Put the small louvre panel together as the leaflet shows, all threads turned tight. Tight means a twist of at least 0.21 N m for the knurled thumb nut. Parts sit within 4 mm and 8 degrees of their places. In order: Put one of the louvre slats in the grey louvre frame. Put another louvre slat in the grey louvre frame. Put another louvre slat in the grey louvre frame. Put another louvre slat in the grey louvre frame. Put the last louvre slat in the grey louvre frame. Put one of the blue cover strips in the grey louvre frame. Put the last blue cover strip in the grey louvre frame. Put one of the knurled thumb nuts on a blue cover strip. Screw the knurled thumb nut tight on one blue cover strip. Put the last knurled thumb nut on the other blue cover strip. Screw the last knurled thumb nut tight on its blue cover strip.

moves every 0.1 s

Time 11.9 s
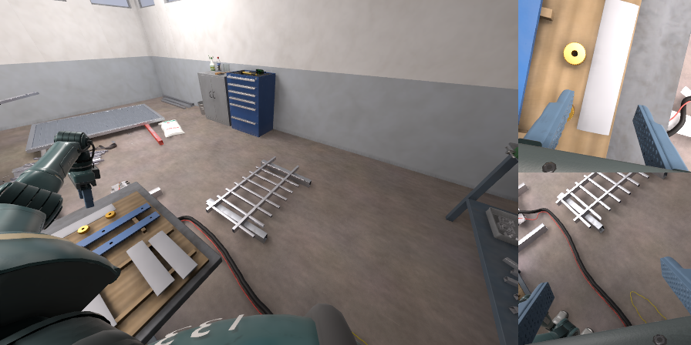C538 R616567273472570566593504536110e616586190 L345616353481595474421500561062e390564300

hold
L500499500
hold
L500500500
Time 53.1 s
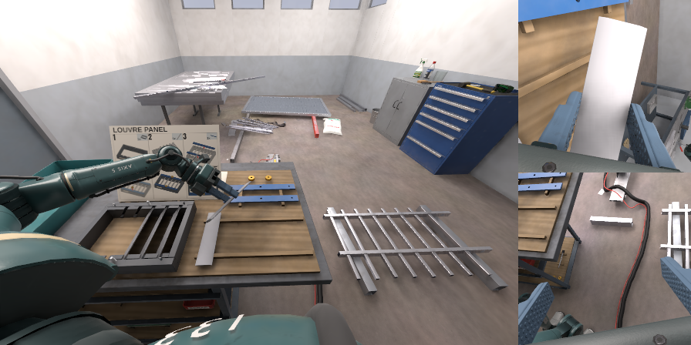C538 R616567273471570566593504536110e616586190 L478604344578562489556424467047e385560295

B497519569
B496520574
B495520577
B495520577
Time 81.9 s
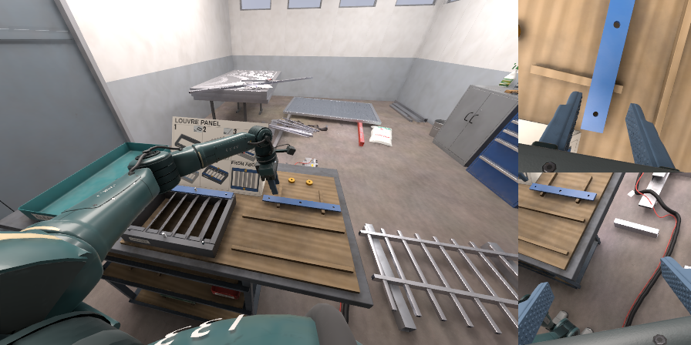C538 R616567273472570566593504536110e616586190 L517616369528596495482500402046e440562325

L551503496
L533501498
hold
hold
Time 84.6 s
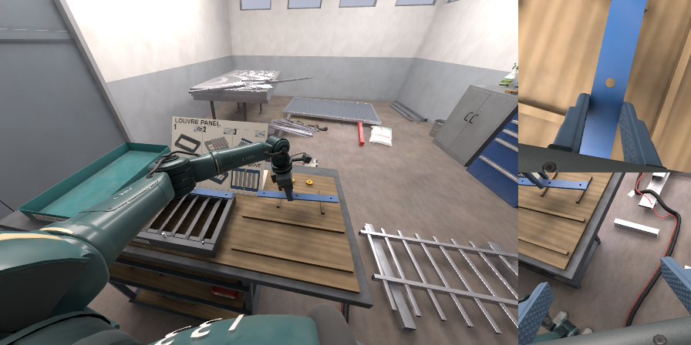C538 R616567273472570566593504536110e616586190 L526620364529596499493501400031e447564325

L462494487499480500500
L462494486499480500500
L462494486500480500500
L462494486500480500500
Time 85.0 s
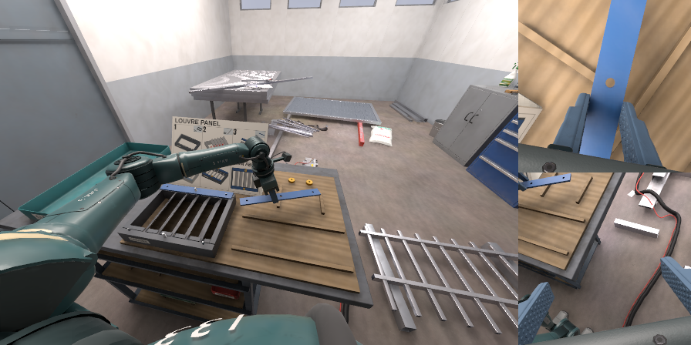C538 R616567273471570566593504536110e616586190 L510618358528596507522500402031e427564322

L462494486500480500500
L461494486499479500500
L461494487499480500500
L462494487500480500500
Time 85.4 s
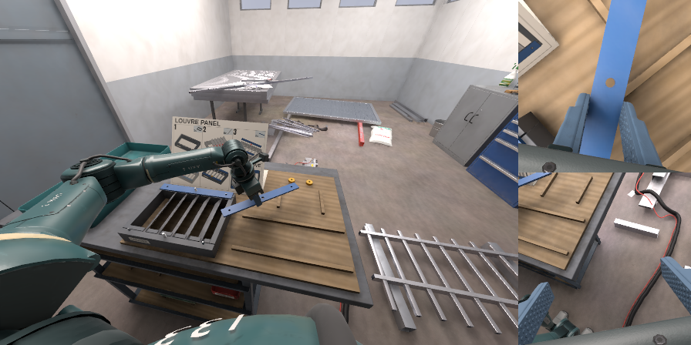C538 R616567273472570566593504536110e616586190 L494615352525596514549500413031e411562316

L463494487500480500500
L464495487500480500500
L464496488500480500500
L466496488499480500500
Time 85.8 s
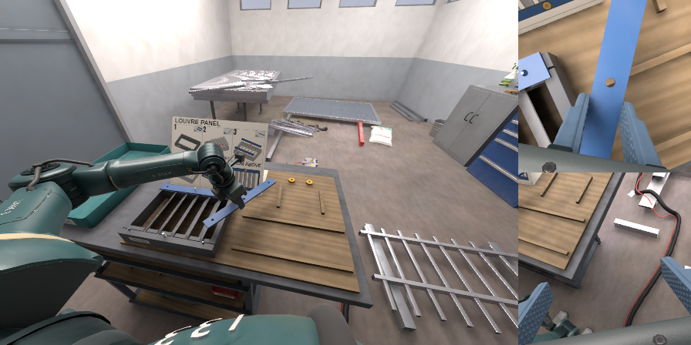C538 R616567273472570566593504536110e616586190 L479613347520596521572500431031e398560309

L467495488499480500500
L469496489500480500500
L471496490500480500500
L472497490500480500500
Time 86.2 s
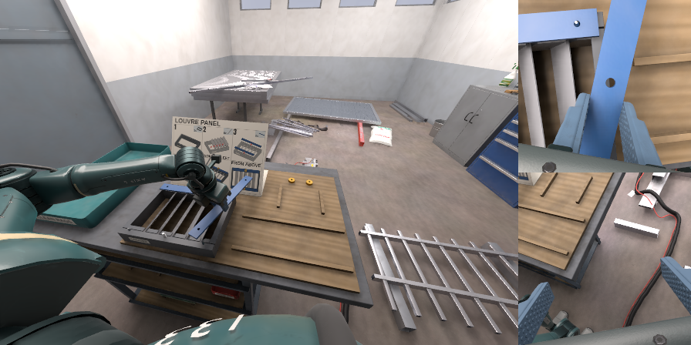C538 R616567273472570566593504536110e616586190 L466611342514596526589500455031e389557301

L473497490500480500500
L474497491500480500500
L477497492500480500500
L479499493500480501500
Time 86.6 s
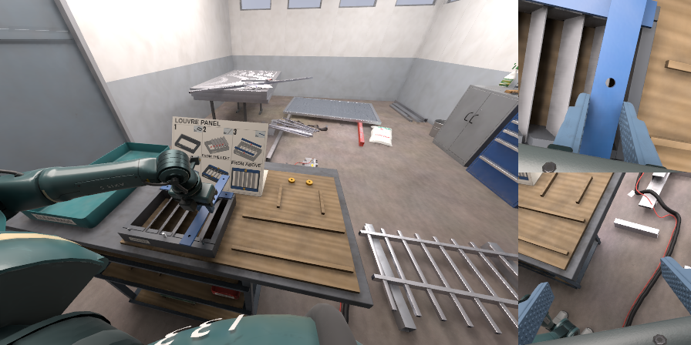C538 R616567273472570566593504536110e616586190 L455610338506596529598499483031e383553294

L480499493500480501500
L480499493500480500500
L482499493500480500500
L485500494500480500500
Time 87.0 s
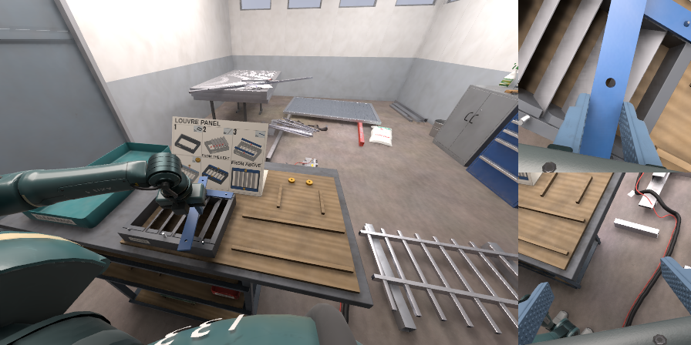C538 R616567273472570566593504536110e616586190 L447610335497596529599500512031e380552290

L487500495500480500500
L488500495500480500500
L489501495500480500500
L490501496500480500500
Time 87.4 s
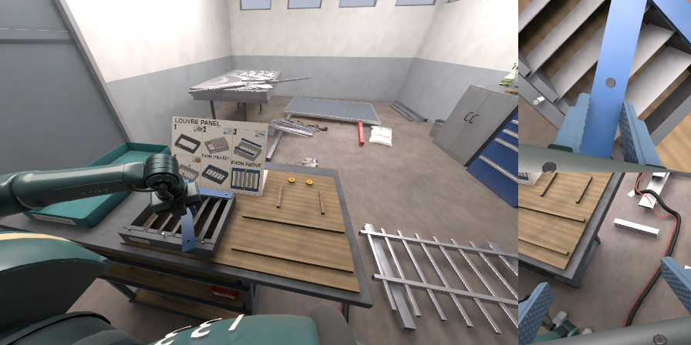C538 R616567273472570566593504536110e616586190 L442610333489596526592500540031e380551289

L492501497500480500500
L493502497500480501500
L494502497500480501500e503499506
L495502497500480500500e503500505
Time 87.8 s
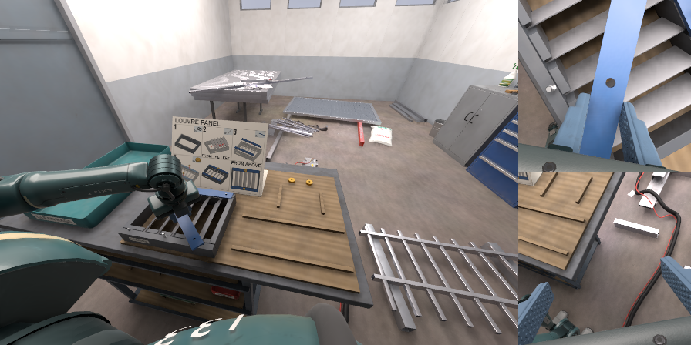C538 R616567273472570566593504536110e616586190 L439611332481596522576501565031e381552291

L495501497500480500500e502501504
L495502497500480500500
L495502497500481500500
L495502497500480500500
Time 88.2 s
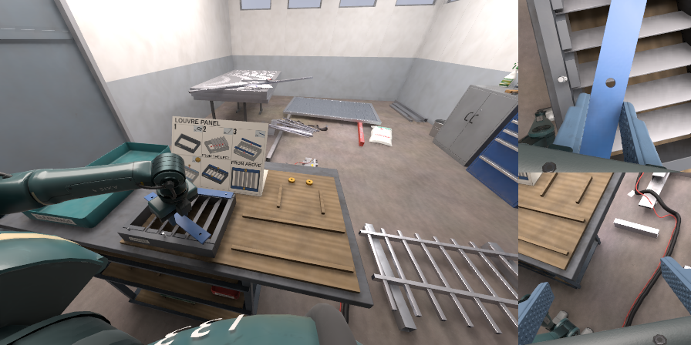C538 R616567273472570566593504536110e616585190 L436612331476596515554500584031e382552292

L495502497500480500500
L496502497500480500500
L496502497500480501500
L496502497500482501500
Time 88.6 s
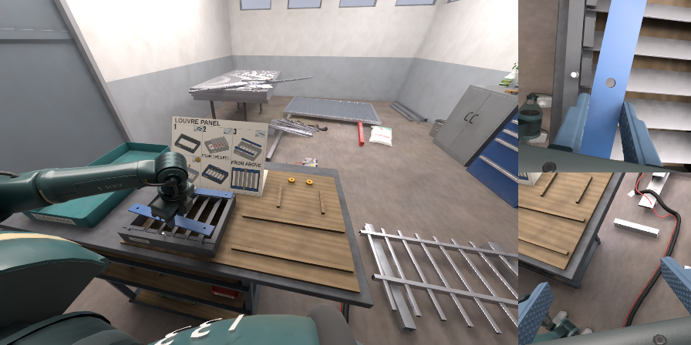C538 R616567273472570566593504536110e616585190 L435613330472596508528500596031e383554294

L497501498500489500500
hold
L500499500500499500500
hold
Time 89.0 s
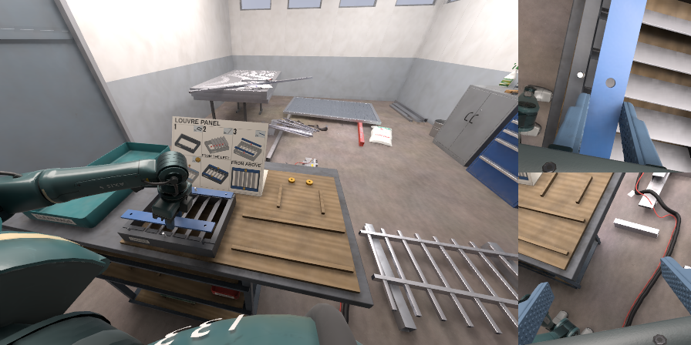C538 R616567273472570566593504536110e616585190 L434613329471596505517501598031e383554294

hold
L498503489
L496507480501501500500
L495511479
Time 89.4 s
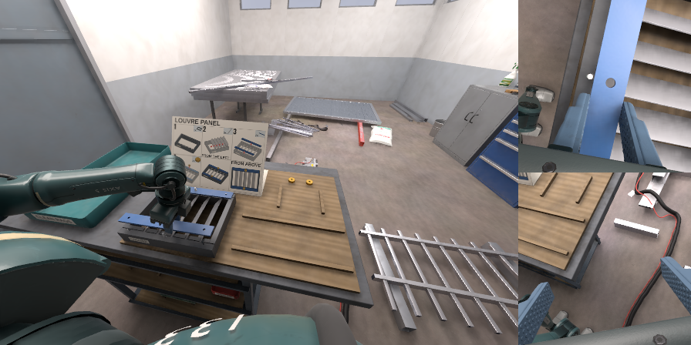C538 R616567273472570566593504536110e616585190 L433615325471596505518500598031e381553291

L497512486
L498512493
L500511498
L500510500
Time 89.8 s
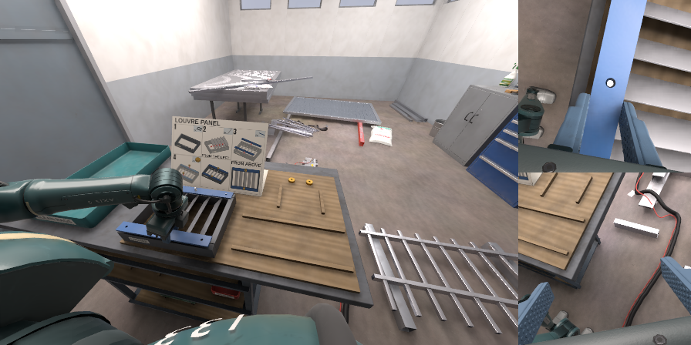C538 R616567273472570566593504536110e616585190 L432620321472596505518500598031e380553290

L500510500500500501500
L500507500
L500505500500500500510
L500504500500500500509
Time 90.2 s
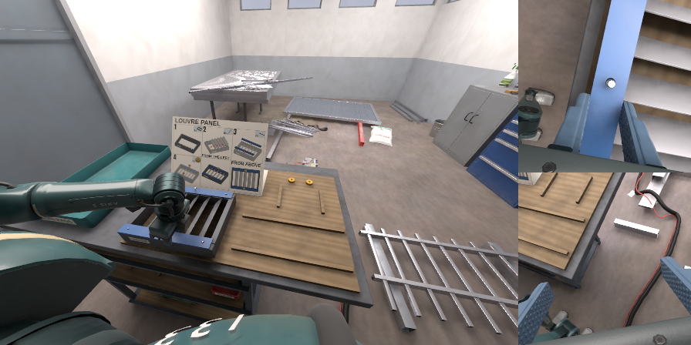C538 R616567273472570566593504536110e616585190 L432622322471595506518499598031e380554290

hold
hold
hold
hold
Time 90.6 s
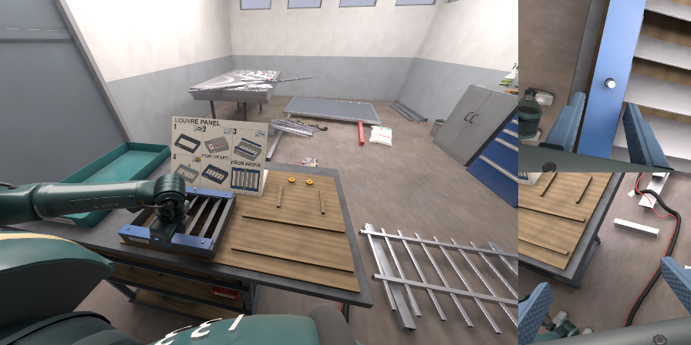C538 R616567273472570566593504536110e616585190 L432623321471595506518500598040e381555290

hold
hold
L500491500
L500482500500500500504
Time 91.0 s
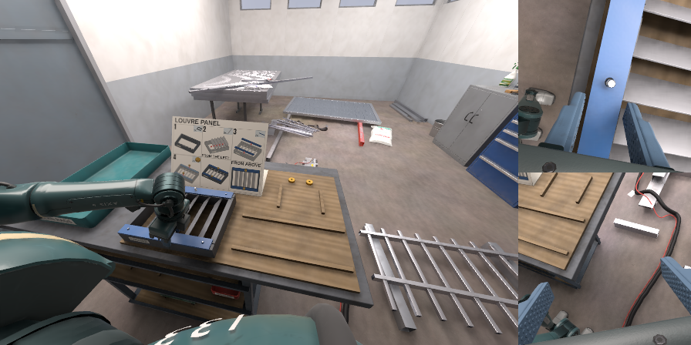C538 R616567273472570566593504536110e616585190 L432621321471595506518500598040e380554290

L500475500
L500475499
L500483499
L500493500
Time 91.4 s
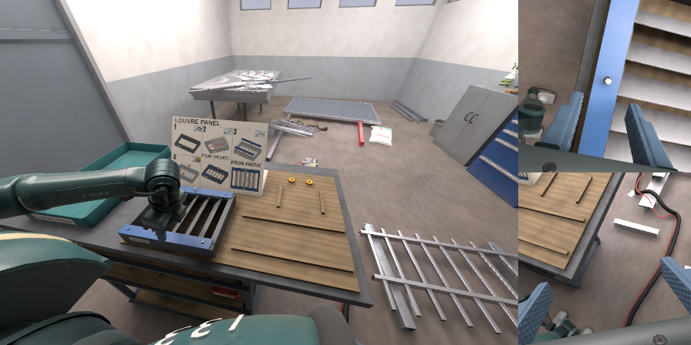C538 R616567273472570566593504536110e616585190 L432612321471595506518500598044e380552289

hold
hold
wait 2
B500500497
B500499490
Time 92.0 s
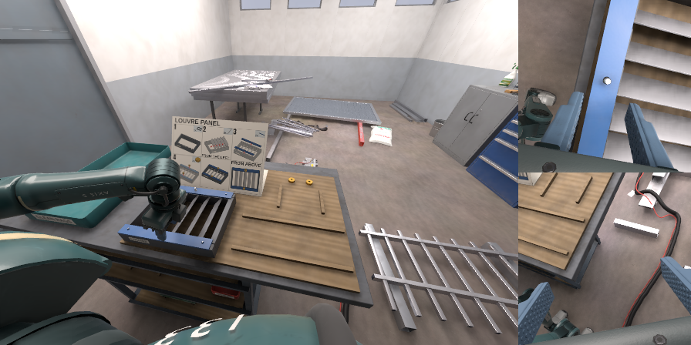C538 R616567273472570566593504536110e616585190 L432612321471595506518500598044e380552289

B501499480
B501498468
B501498457
B501497448
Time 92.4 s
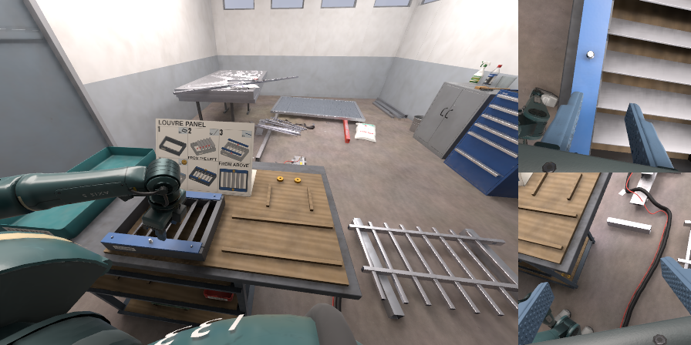C538 R616567273472570566593504536110e616585190 L432613321471595506518500598044e380552289

B502497439
B502496432
B502496426
B502496422
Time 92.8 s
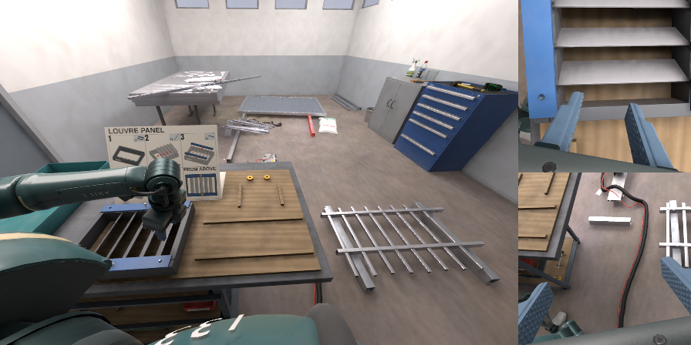C538 R616567273472570566593504536110e616585190 L432613321471595505518500598044e380552289

B503496419
B503495417
B503495418
B502495419
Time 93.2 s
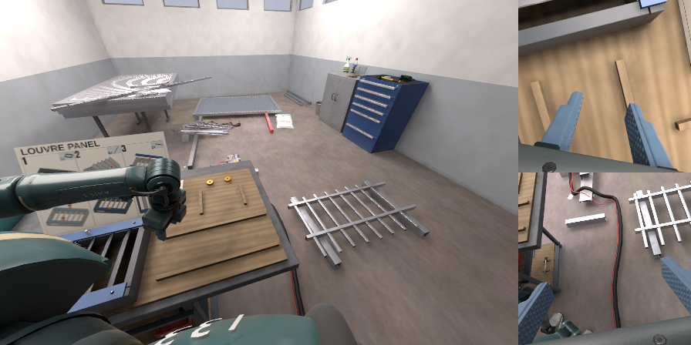C538 R616567273472570566593504536110e616585190 L432612321471595505518500598044e380552289

B502496421
B502496427
B502497433
B502497441
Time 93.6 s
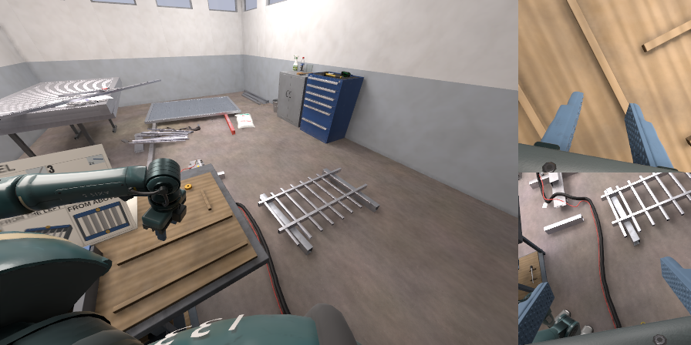C538 R616567273472570566593504536110e616585190 L432612321471595505518500598044e380552289

B501497449
B501497458
B501498469
B501499480
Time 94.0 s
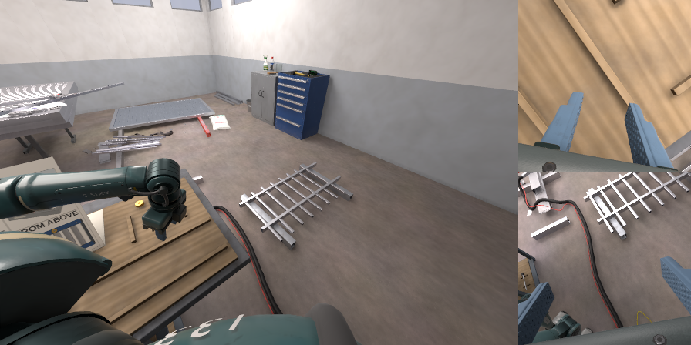C538 R616567273472570566593504536110e616586190 L432612321470595506518500598044e379552290

hold
hold
hold
hold
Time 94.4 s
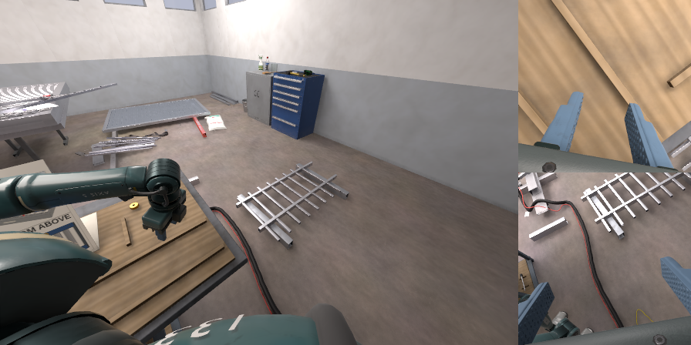C538 R616567273472570566593504536110e616585190 L432612321471595506518500598044e380552289

hold
L489501515501493498500
L478503529501486495500
L471504536501483494500
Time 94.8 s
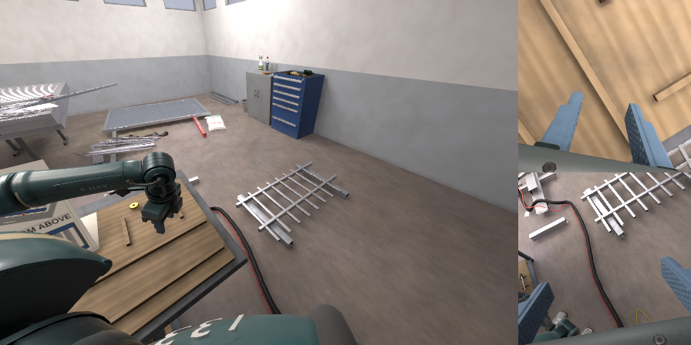C538 R616567273472570566593504536110e616585190 L427613329474597503505499600044e378551288

L472504537502483494500
L472504537502483494500
L473503537502483494500
L473503537502483494500
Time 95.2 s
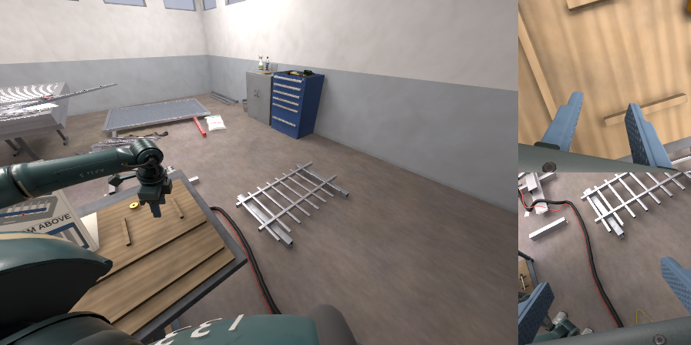C538 R616567273472570566593504536110e616585190 L415615344482598500480497598044e378550287

L473503536502483494500
L473504537502483494500
L473504537502484494500
L473504537502484494500
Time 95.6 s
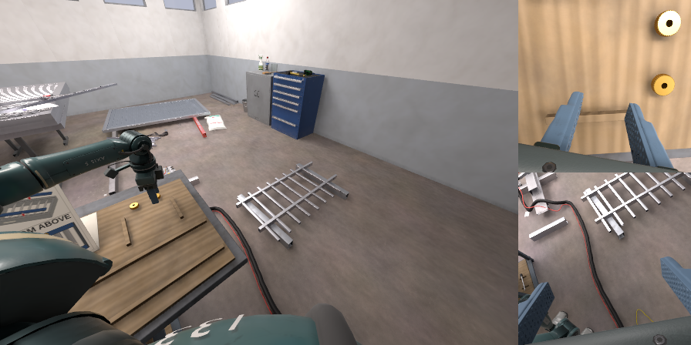C538 R616567273472570566593504536110e616585190 L403617360491600498457498590044e380552291

L473503536502483494500
L473503537502483494500
L475503535502484495500
L484503522501490497500
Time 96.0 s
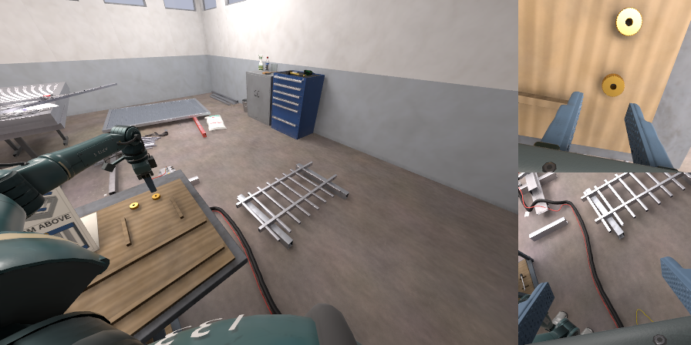C538 R616567273472570566593504536110e616585190 L393618374500600499437500578044e387556299

L494501508
hold
hold
hold
hold
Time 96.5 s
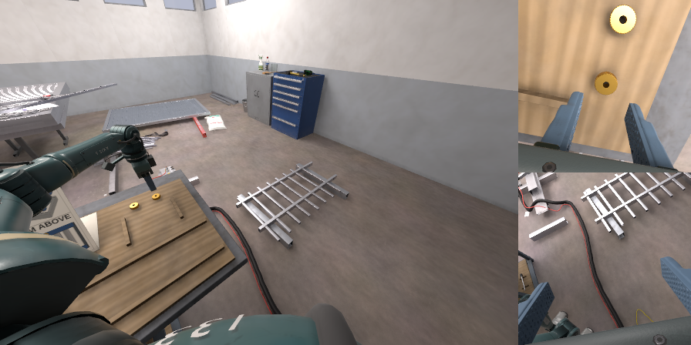C538 R616567273472570566593504536110e616585190 L392618375500600500437500577044e388557300

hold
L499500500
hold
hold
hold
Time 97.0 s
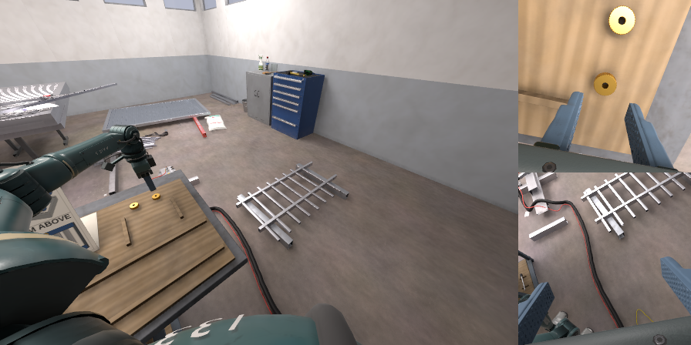C538 R616567273472570566593504536110e616585190 L392618375500600500437500577044e388557300

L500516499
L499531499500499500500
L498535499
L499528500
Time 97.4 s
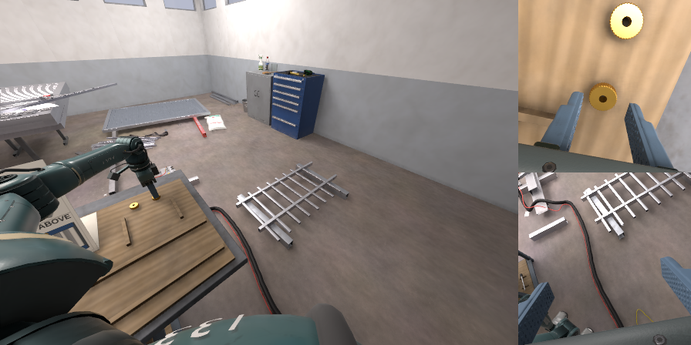C538 R616567273472570566593504536110e616585190 L391629374500600500436500577044e390560301

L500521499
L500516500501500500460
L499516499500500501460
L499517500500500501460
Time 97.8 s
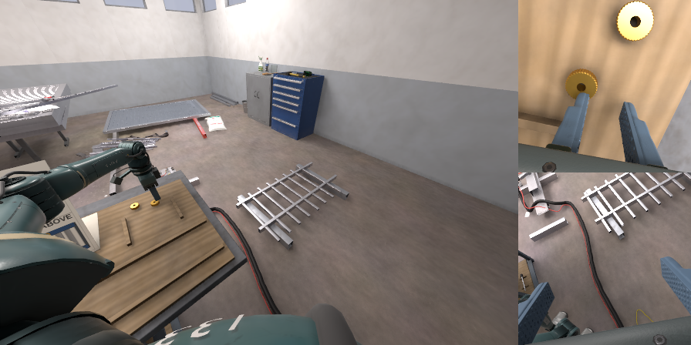C538 R616567273471569566593504536110e615586191 L392631375501600499436501577028e390562303

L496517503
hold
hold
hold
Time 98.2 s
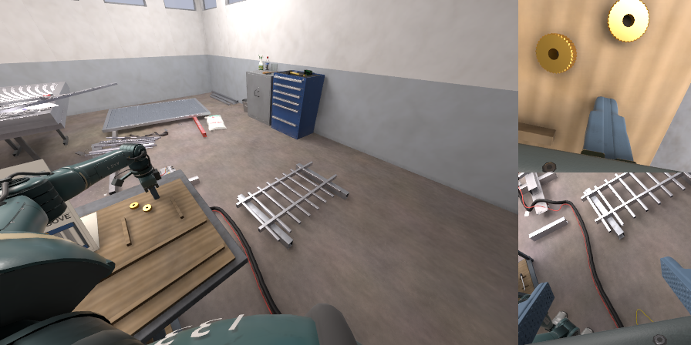C538 R616567273472570566593504536110e616585190 L391634375500600500436500577000e391563302

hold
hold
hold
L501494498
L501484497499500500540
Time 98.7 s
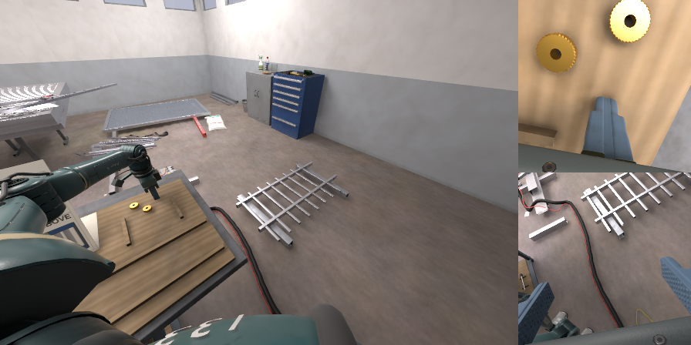C538 R616567273472570566593504536110e616585190 L391634374500600500436500577000e391562301

L500469493500500500540
L501459485500500500540
L502457472500500499535
L502464465499501499500
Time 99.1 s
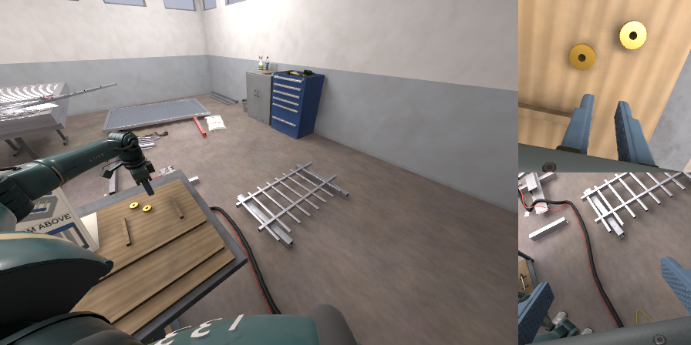C538 R616567273472570566593504536110e616585190 L392619368500600500436500577027e383555294

L501479474
L501492489
hold
hold
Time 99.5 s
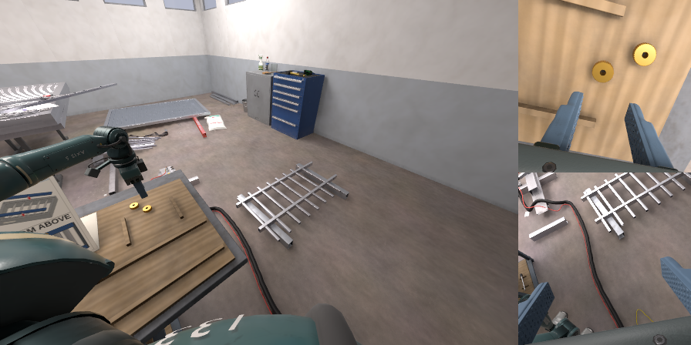C538 R616567273472570566593504536110e616585190 L392614361500600499437501577044e379551288

L498518497
L496536493501499500500
L495544492
L496538493
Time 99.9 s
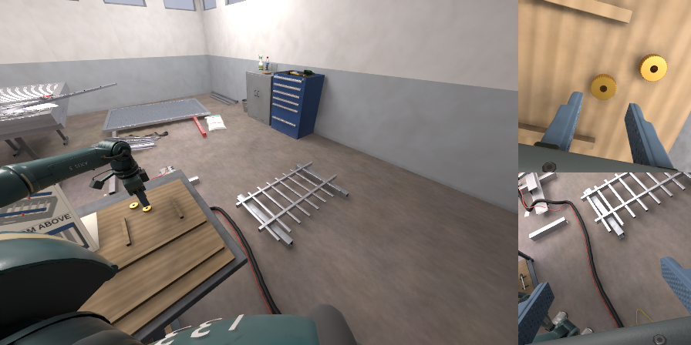C538 R616567273472570566593504536110e616585190 L391625359500600500436500577044e379553287

L498529496
L499521498500500500460
L500512500500500500460
L500505500500500500460
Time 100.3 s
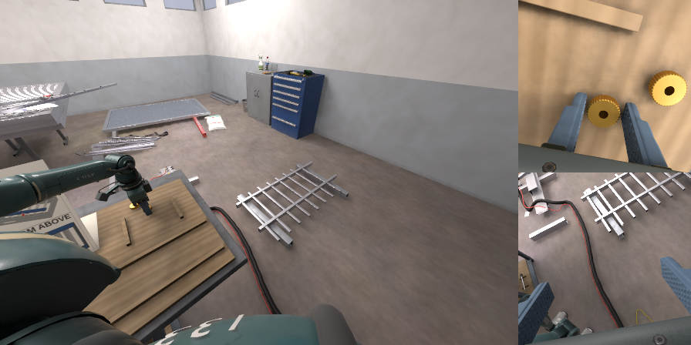C538 R616567273472570566593504536110e616585190 L390635358500600500436500577033e379555288

L501503500500500500467
hold
hold
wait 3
L501493500
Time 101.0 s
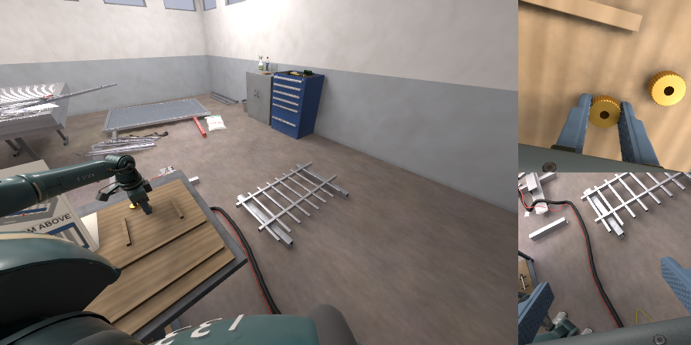C538 R616567273472570566593504536110e616585190 L390634358500600500436500577028e379555288

L501483499
L503471497
L506466492
L513470483
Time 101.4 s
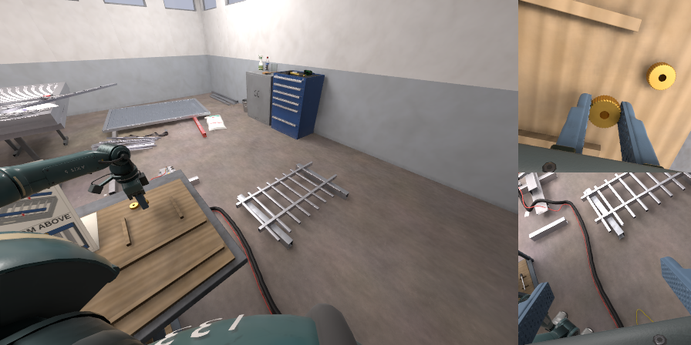C538 R616567273472570566593504536110e616585190 L392623356500600500436500577028e377551285

L518475476
L522478472
L521480472
L514487482
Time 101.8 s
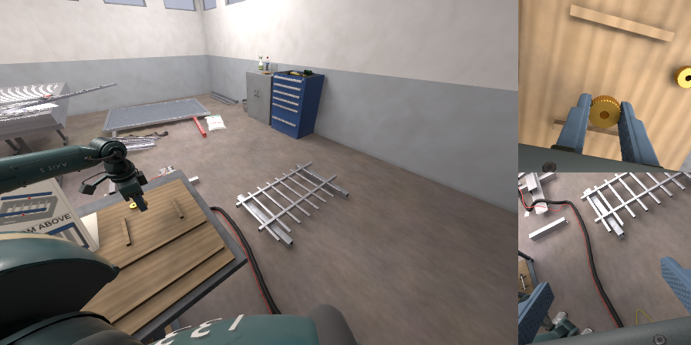C538 R616567273472570566593504536110e616585190 L401614345500600501436499577028e373544278

L505495493
hold
hold
hold
hold
